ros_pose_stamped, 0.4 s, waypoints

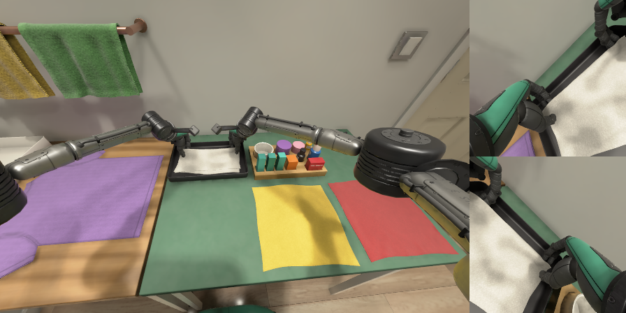R 680 -62 810, -1 0 -100, 98 18 -1, 20, tips 15 29 125, 24 64 126, 6 65 125, -10 41 65, -21 39 60. L 679 146 807, -1 1 -100, -99 17 1, 20, tips 15 -29 124, 23 -64 125, 6 -65 125, -10 -41 65, -22 -39 60. Base. Head -5 36. Camera 149 -8 1282, 71 -7 -70, -9 -100 1
right_pose: {position: {x: 0.6797, y: -0.0625, z: 0.8097}, orientation: {x: -0.639, y: -0.769, z: 0.002, w: 0.003}}
right_gripper: {position: 0.0204}
right_thumb: {thumb_x: 0.0148, thumb_y: 0.0290, thumb_z: 0.1246}
right_index: {index_x: 0.0240, index_y: 0.0642, index_z: 0.1257}
right_middle: {middle_x: 0.0062, middle_y: 0.0647, middle_z: 0.1255}
right_ring: {ring_x: -0.0100, ring_y: 0.0410, ring_z: 0.0650}
right_little: {little_x: -0.0214, little_y: 0.0393, little_z: 0.0596}
left_pose: {position: {x: 0.6795, y: 0.1458, z: 0.8074}, orientation: {x: -0.644, y: 0.765, z: 0.007, w: 0.002}}
left_gripper: {position: 0.0202}
left_thumb: {thumb_x: 0.0149, thumb_y: -0.0292, thumb_z: 0.1245}
left_index: {index_x: 0.0234, index_y: -0.0642, index_z: 0.1253}
left_middle: {middle_x: 0.0062, middle_y: -0.0646, middle_z: 0.1252}
left_ring: {ring_x: -0.0097, ring_y: -0.0410, ring_z: 0.0649}
left_little: {little_x: -0.0217, little_y: -0.0393, little_z: 0.0596}
base: {forward: 0.0000, left: 0.0000, turn_left: 0.000}
head: {pan: -0.087, tilt: 0.630}

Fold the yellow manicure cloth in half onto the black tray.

right_gripper: {position: 0.0308}
right_thumb: {thumb_x: 0.0148, thumb_y: 0.0240, thumb_z: 0.1243}
right_index: {index_x: 0.0240, index_y: 0.0703, index_z: 0.1257}
right_middle: {middle_x: 0.0062, middle_y: 0.0698, middle_z: 0.1255}
right_ring: {ring_x: -0.0100, ring_y: 0.0400, ring_z: 0.0660}
right_little: {little_x: -0.0207, little_y: 0.0393, little_z: 0.0589}
left_pose: {position: {x: 0.6795, y: 0.1457, z: 0.8074}, orientation: {x: -0.644, y: 0.765, z: 0.007, w: 0.002}}
left_gripper: {position: 0.0305}
left_thumb: {thumb_x: 0.0149, thumb_y: -0.0241, thumb_z: 0.1245}
left_index: {index_x: 0.0234, index_y: -0.0703, index_z: 0.1254}
left_middle: {middle_x: 0.0062, middle_y: -0.0697, middle_z: 0.1252}
left_ring: {ring_x: -0.0097, ring_y: -0.0400, ring_z: 0.0659}
left_little: {little_x: -0.0214, little_y: -0.0396, little_z: 0.0588}
head: {pan: -0.087, tilt: 0.628}
